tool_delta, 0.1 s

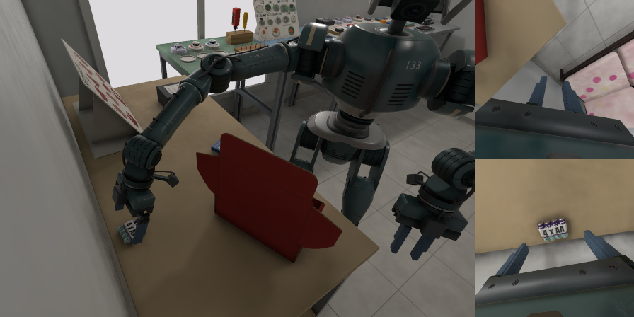R -232 572 391, -27 94 -21, 62 1 -79, 109. L 407 498 300, -9 97 -23, 94 1 -35, 31. Base. Camera 620, 5 66 75, 100 -8 0

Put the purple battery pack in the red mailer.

R502498512502500505476 L500500500
